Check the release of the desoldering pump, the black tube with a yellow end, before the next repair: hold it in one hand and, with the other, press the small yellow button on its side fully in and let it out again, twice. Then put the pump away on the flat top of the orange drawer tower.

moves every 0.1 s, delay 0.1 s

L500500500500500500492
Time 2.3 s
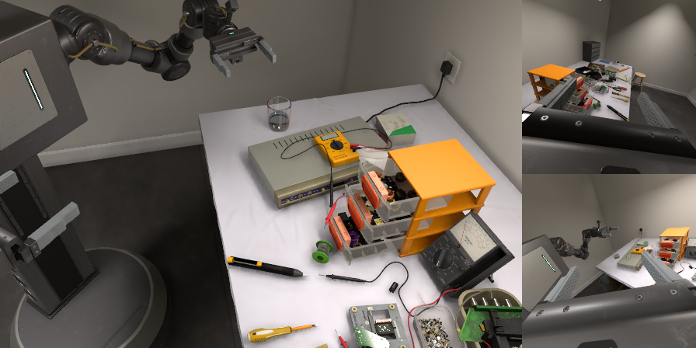C544 R425614354546507588588506453110e342649291 L498633474544507411410506456110e431675555

L507504498501498501500
L517510496502496503483
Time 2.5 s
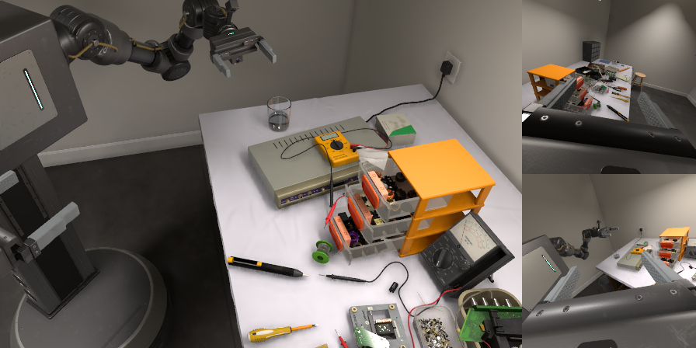C544 R425614354546507588588506453110e342649291 L498633474544507411410506456107e431675555

L530517492504493506500
L541522487506489509492
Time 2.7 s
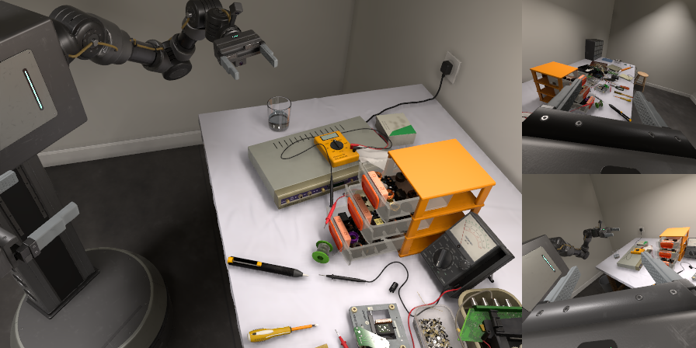C544 R425614354546507588588506453110e342649291 L502636472547510412412504453093e433674555

L544523482507486510500
L541523477508485510491
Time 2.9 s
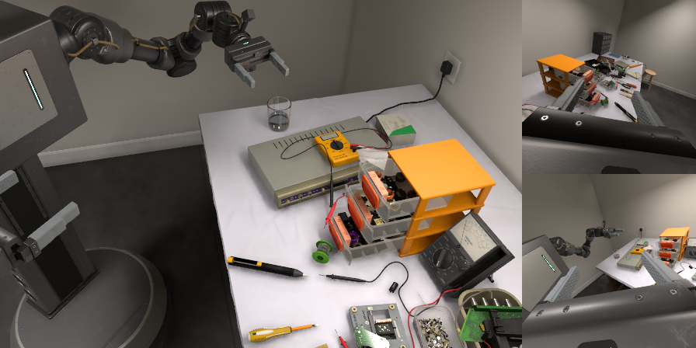C544 R425614354547507588588506453110e342649291 L511641469553517417416501446085e437671554

L534522472508485511500
L527521467508485511492e541477481
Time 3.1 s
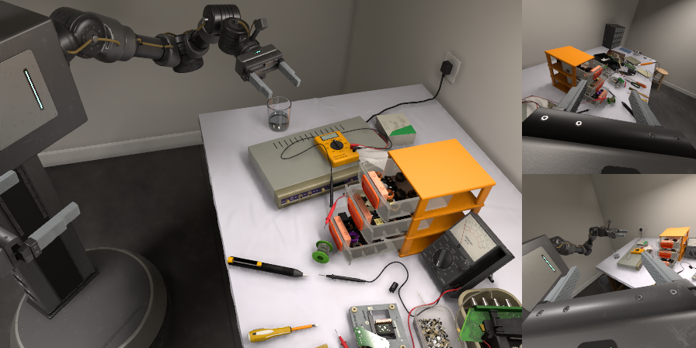C544 R425614354546507588588507453110e342649291 L519645464560526424422498438076e444667553

L520520463507485511500e544481470
L515519460507486511491e547485457
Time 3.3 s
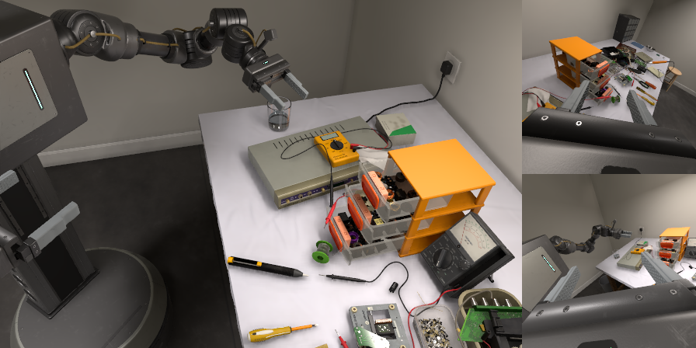C544 R425614354546507588588506453110e342649291 L524650457565535432429496430068e452662549

L510519457508486511500e549484446
L504519453508486511492e550475440
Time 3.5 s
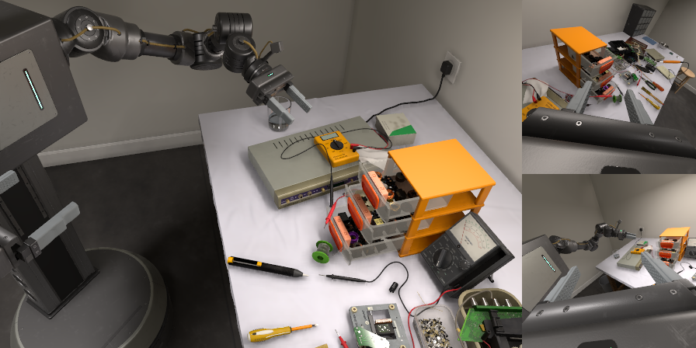C544 R425614354546507588588506453110e342649291 L527654449568543440436494423059e461660541

L499516458507487509500e543470445
L495512467506490507500e533463457
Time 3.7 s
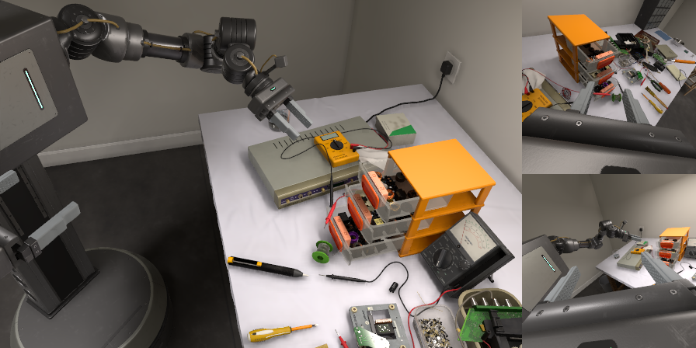C544 R425614354546507588588507453110e342649291 L528658439570551450445493417051e471655529

L492509474505492506500e527454469
L491510478504493506491e523445475
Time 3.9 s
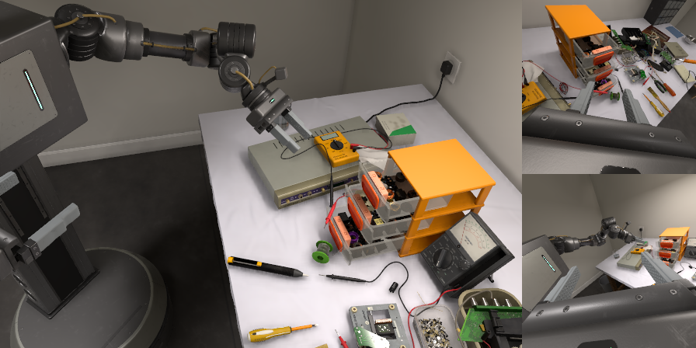C544 R425614354546507588588507453110e342649291 L527660433571556457451495413051e478648519

L490512479504493506500e520442472
L488512479504493506500e516441466
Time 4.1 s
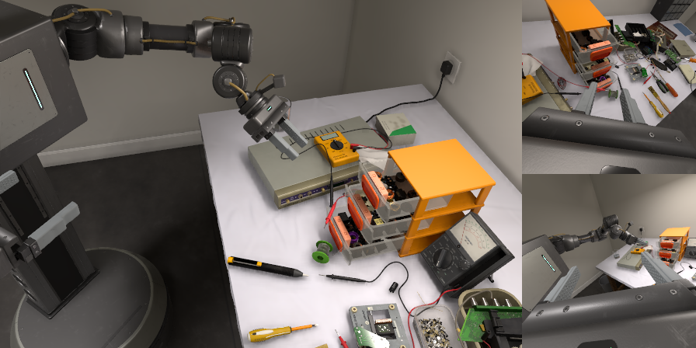C544 R425614354546507588588506453110e342649291 L525662428571559462455495411042e483637514

L486512479504493506500e513442460
L485513480504492506494e507447454
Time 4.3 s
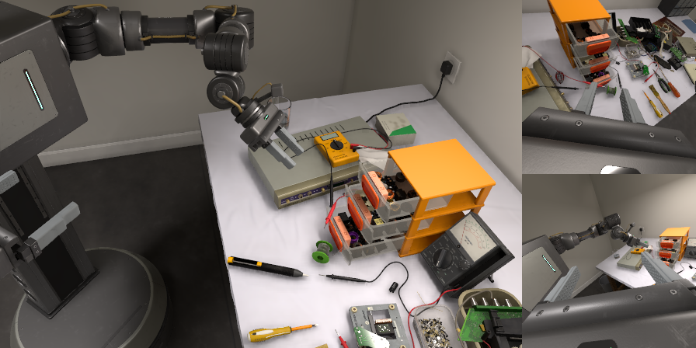C544 R425614354546507588588507453110e342649291 L522665424570563467460496408042e486626507

L478517477505491507500e502447440
L470523473506490509500e495449424
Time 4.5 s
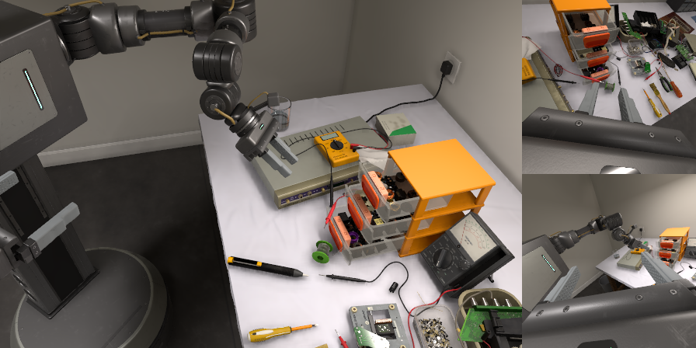C544 R425614354546507588588506453110e342649291 L519667419569567472466497406036e488615498

L465527472505492507500e489461423
L463530472503495503500e485476429
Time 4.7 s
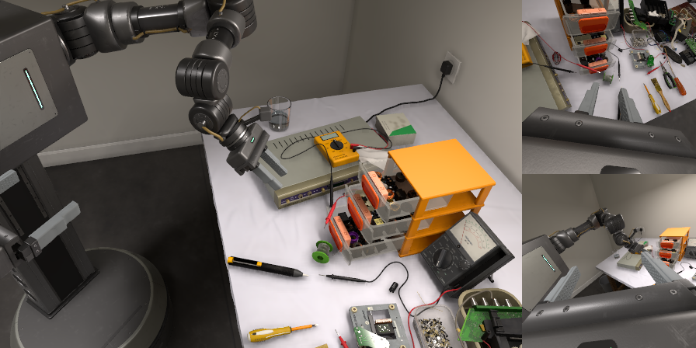C544 R425614354546507588588506453110e342649291 L513672413567572480472499404036e487604484

L464533474e482487434
L465536476e479492437
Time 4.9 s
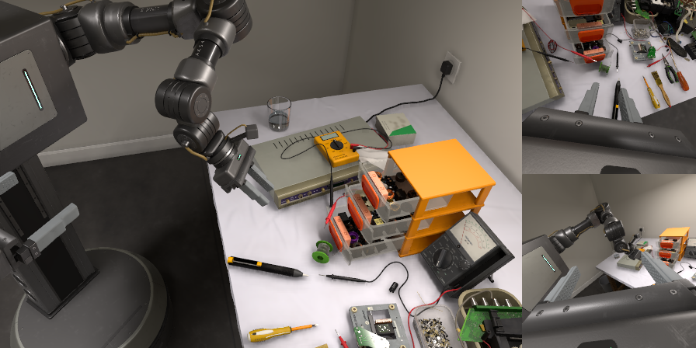C544 R425614354546507588588507453110e342649291 L505679408567572482475500403036e484599469

L468538480500500501500e476498440
L470541483e478512447
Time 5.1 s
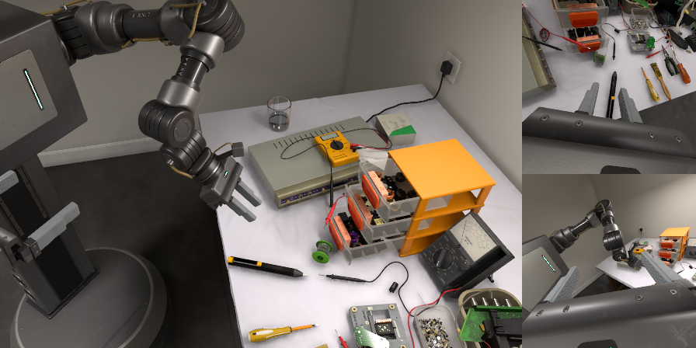C544 R425614354546507588588507453110e342649291 L498686403567573482475500403036e480597456

L477540485e486524463
L486536488e492530476
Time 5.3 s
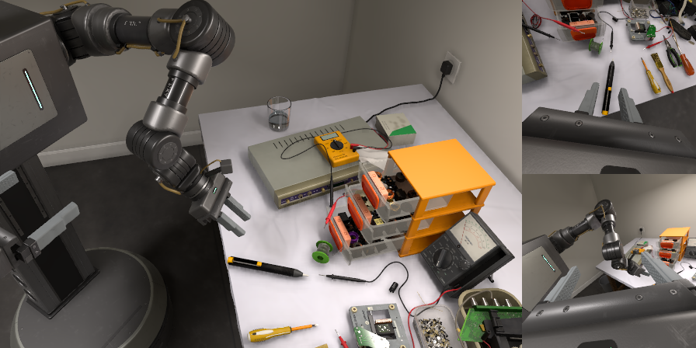C544 R425614354546507588588506453110e342649291 L492695400566573483475500403036e475598444

L495529492e496526486
L498521496
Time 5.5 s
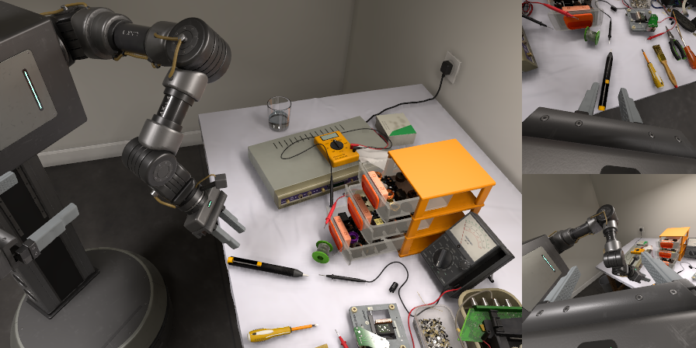C544 R425614354546507588588507453110e342649291 L490702397566573483475500403036e473605439

L499512498
hold
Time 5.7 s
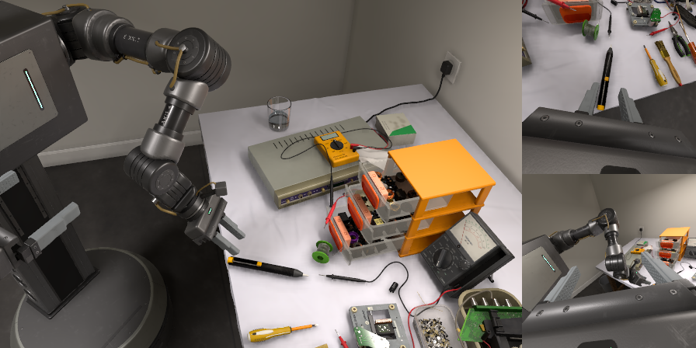C544 R425614354546507588588507453110e342649291 L490706396566573483475500403036e473609437

hold
hold
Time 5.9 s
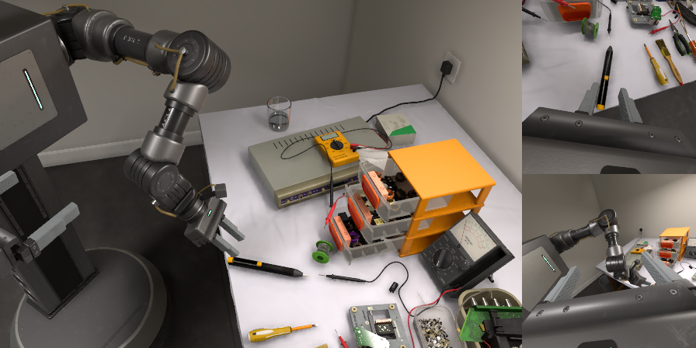C544 R425614354546507588588506453110e342649291 L490706396566573483475500403036e473610437

L506507500
L513515499500499500500
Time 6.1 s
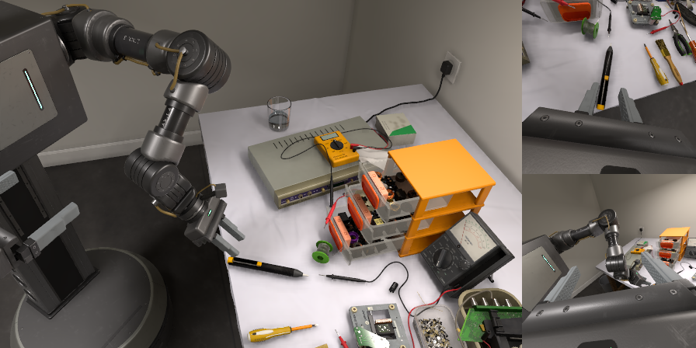C544 R425614354546507588588506453110e342649291 L490706396566573482475500403036e473610437

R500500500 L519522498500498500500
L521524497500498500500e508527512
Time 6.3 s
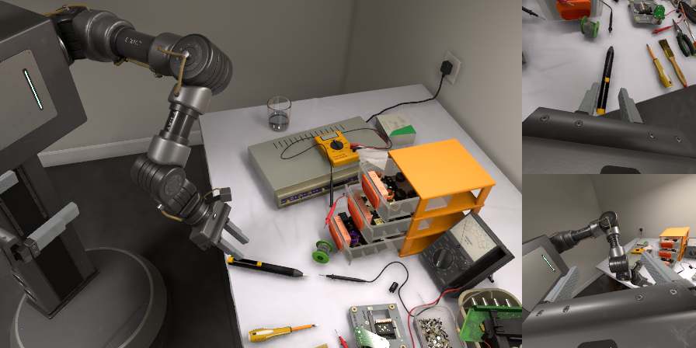C544 R425614354546507588588506453110e342649291 L493710396566573483476500403036e474612438

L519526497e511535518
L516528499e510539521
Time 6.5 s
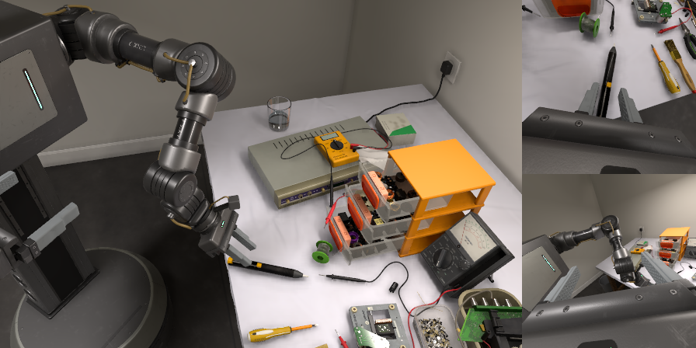C544 R425614354546507588588507453110e342649291 L498715395566573485477500403036e475617440

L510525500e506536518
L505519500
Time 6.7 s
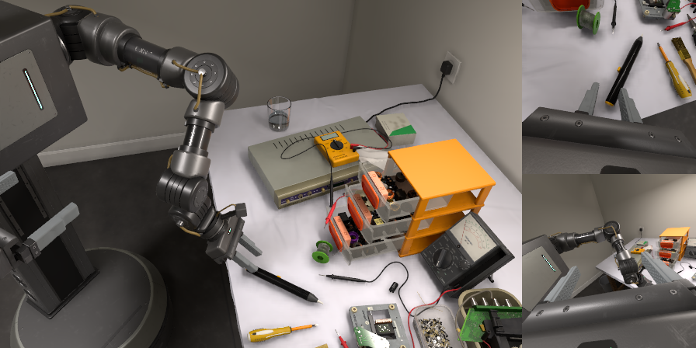C544 R425614354546507588588507453110e342649291 L501721395566573485477500403036e477625444

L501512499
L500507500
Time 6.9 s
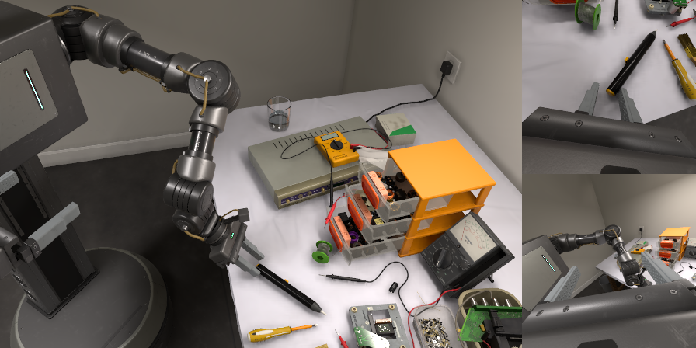C544 R425614354546507588588507453110e342649291 L502725395566573484477500403036e478631446

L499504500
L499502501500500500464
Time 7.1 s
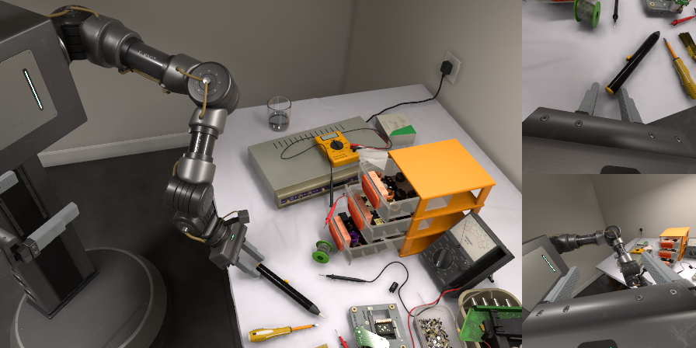C544 R425614354546507588588506453110e342649291 L501725395567573484477500403036e478632446

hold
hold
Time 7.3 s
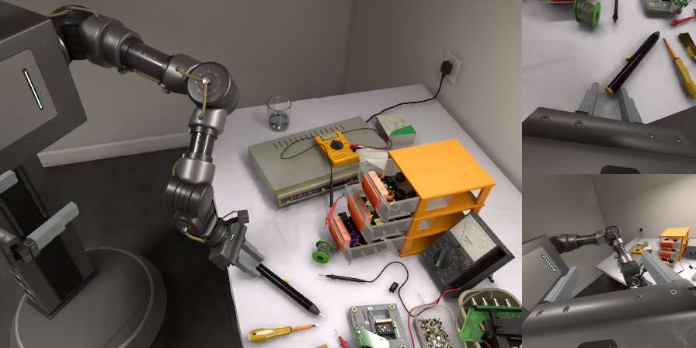C544 R425614354546507588588506453110e342649291 L501725395567572484477500403036e477632446

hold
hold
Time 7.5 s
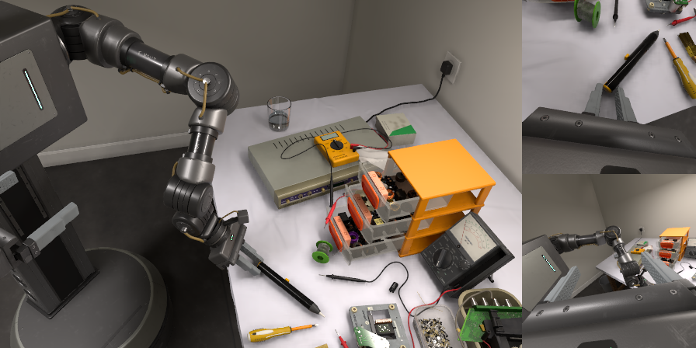C544 R425614354546507588588506453110e342649291 L501725395567572484477500403019e477632446

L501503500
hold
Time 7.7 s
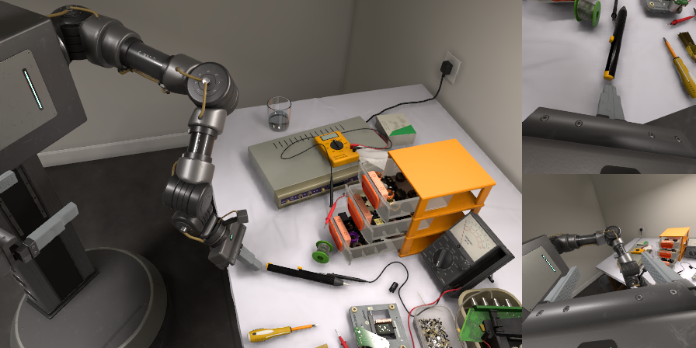C544 R425614354546507588588506453110e342649291 L501725395567573484477500403000e477632446

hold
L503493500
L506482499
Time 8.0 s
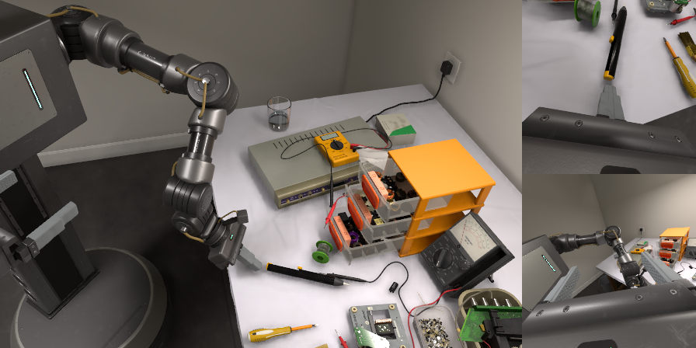C544 R425613354546507588588506453110e342649291 L501725395567573484477500403000e477632446

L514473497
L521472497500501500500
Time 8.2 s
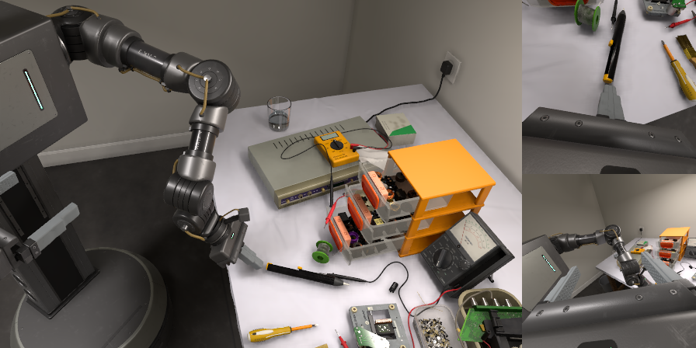C544 R425614354546507588588507453110e342649291 L502722395567573484477500403000e478630447

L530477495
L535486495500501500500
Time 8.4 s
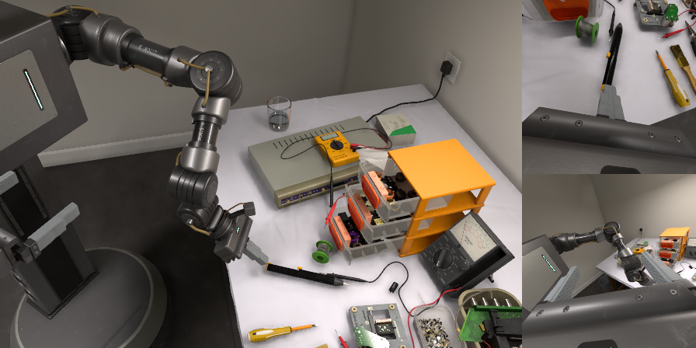C544 R425614354546507588588506453110e342649291 L506717394567573484477500403000e480626449

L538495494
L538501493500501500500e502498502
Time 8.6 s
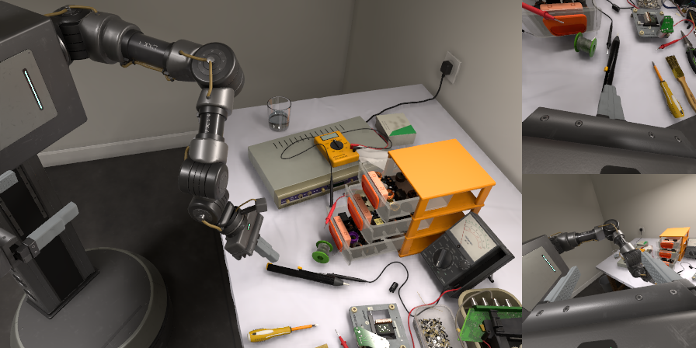C544 R425614354546507588588506453110e342649291 L513714393566573484476500403000e481623451

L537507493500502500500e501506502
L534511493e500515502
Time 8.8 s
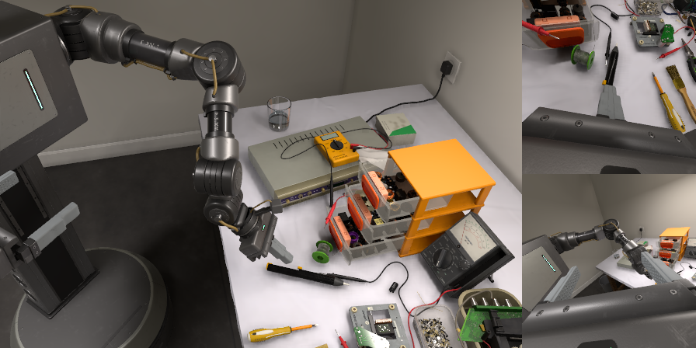C544 R425614354546507588588507453110e342649291 L521714391566573484476500403000e481623451

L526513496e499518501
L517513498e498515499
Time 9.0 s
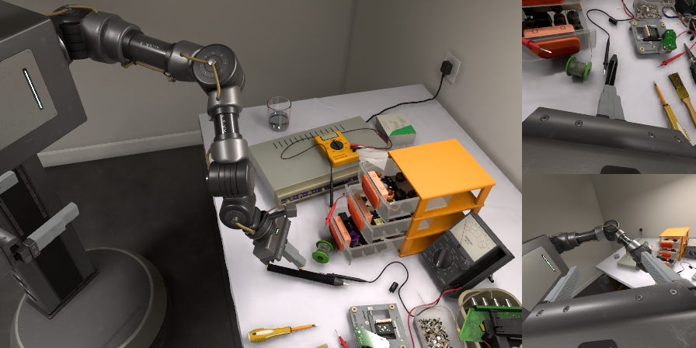C544 R425614354546507588588506453110e342649291 L528716390566573483474500403000e481626451

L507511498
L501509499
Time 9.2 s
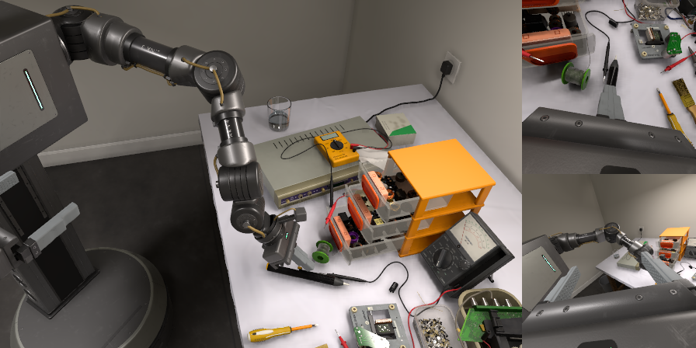C544 R425614354546507588588507453110e342649291 L533718389566573483474500403000e480629451

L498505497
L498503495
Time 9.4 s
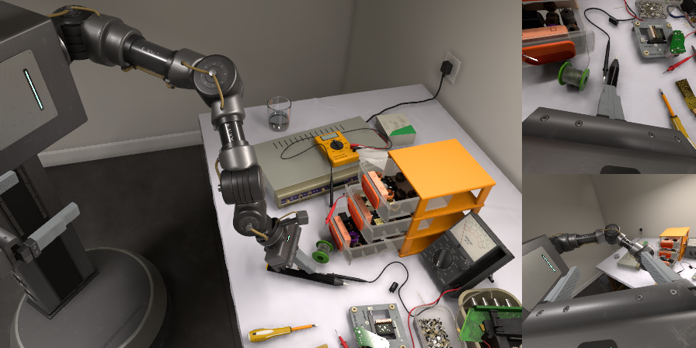C544 R425614354546507588588507453110e342649291 L533720389566573483474500403000e480631451

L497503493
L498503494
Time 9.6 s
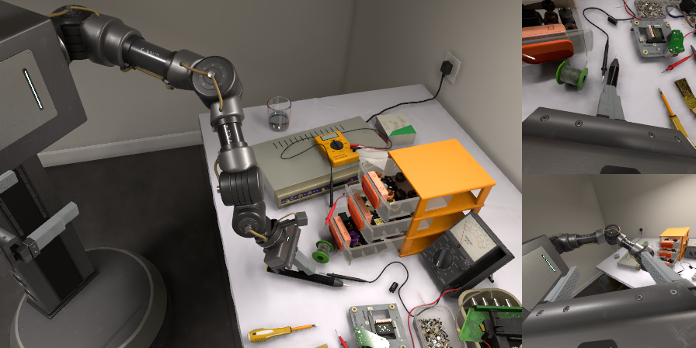C544 R425614354546507588588506453110e342649291 L533720388566573482474500403000e479631450

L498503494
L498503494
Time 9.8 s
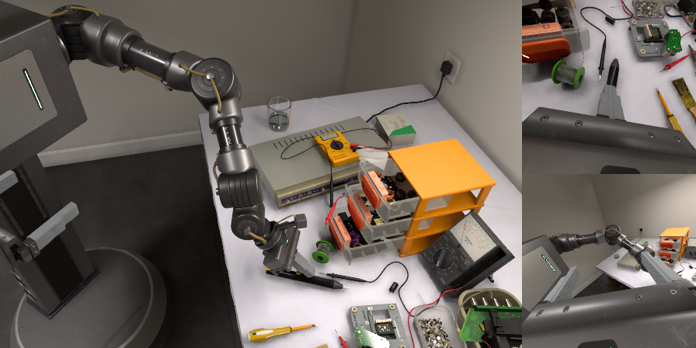C544 R425614354546507588588506453110e342649291 L532720387566573482474500403000e479631449

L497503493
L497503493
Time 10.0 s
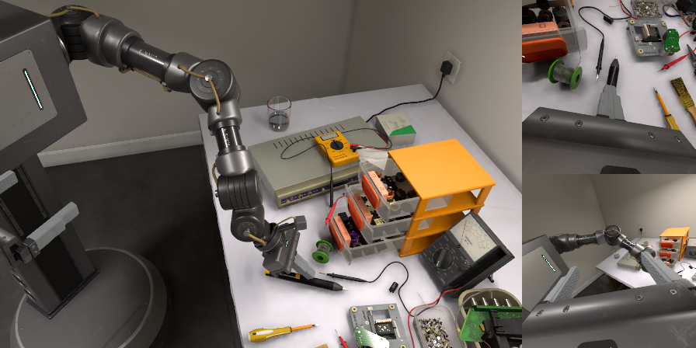C544 R425614354546507588588506453110e342649291 L532720385566573482474500403000e478632447

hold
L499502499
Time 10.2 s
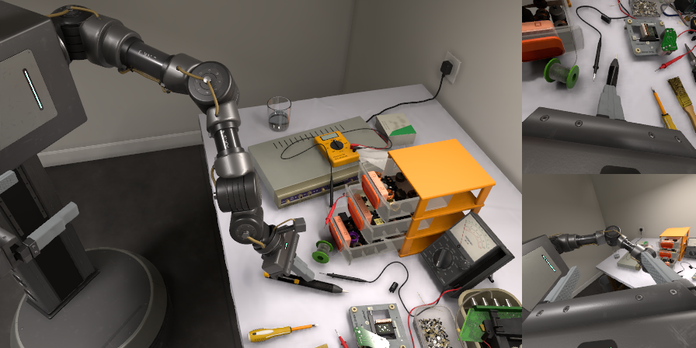C544 R425614354546507588588506453110e342649291 L531720384566573482474500403000e477632446

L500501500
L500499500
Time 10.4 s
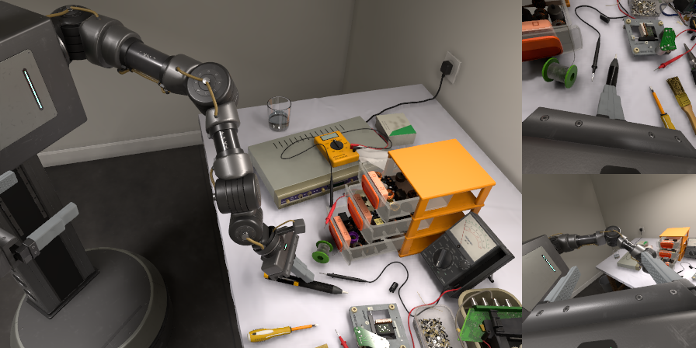C544 R425614354546507588588506453110e342649291 L531720383566573482474500403000e477632446

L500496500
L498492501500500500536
